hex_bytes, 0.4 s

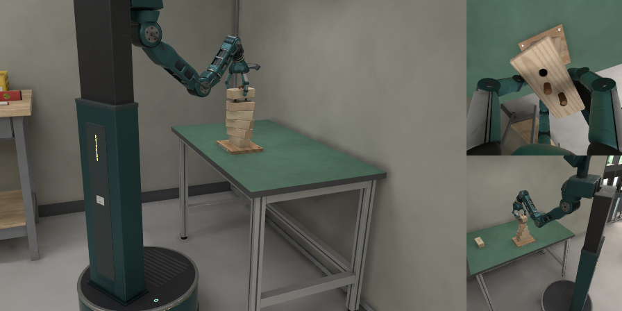R 36 317 2057, 2 100 -2, -46 -1 -89, 60, tips 0 -33 150, 43 25 153, -28 16 150. Base. Camera 598, 1 30 95, 100 -3 0

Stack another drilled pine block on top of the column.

7FD80285B800800800B15800800800800800800800800800800800800
